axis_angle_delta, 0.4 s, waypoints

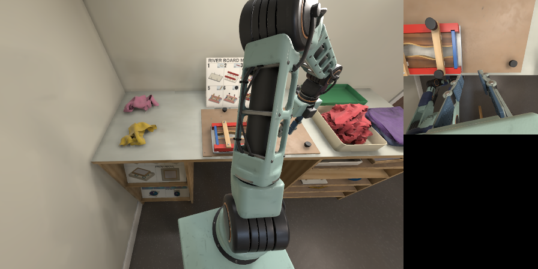R 337 -360 150, -1 0 -100, 5 -100 0, 44. Base. Camera -6 117 669, 62 -15 -77, -24 -97 0

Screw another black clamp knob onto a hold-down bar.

position: -1.3 -9.6 -2.2; rotation: -0.01 -0.01 1.00 43.5
base: 0.0 0.0 0.0
